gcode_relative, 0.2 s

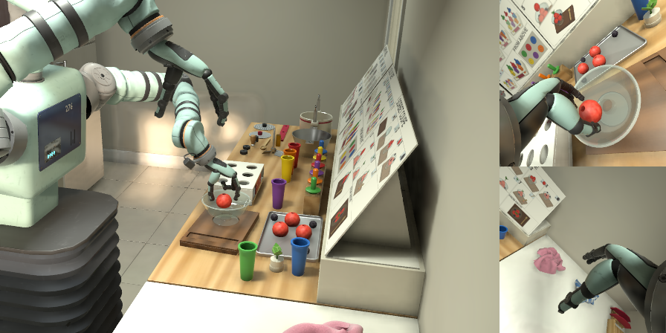R 480 -290 463, 0 0 -100, 100 0 0, 81, tips 13 -10 103, 18 89 104, 3 90 105. L 410 256 74, 0 0 -100, -95 -31 0, 34, tips 12 -7 104, 12 -71 105, 5 -36 61. Base. Camera 717 -1072 697, -17 92 -36, 98 19 3

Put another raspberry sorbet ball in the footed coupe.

T2 G91 G1 X11.1 Y-2.5 Z21.1 A-0.5 B0.0 C-2.5 S34.1
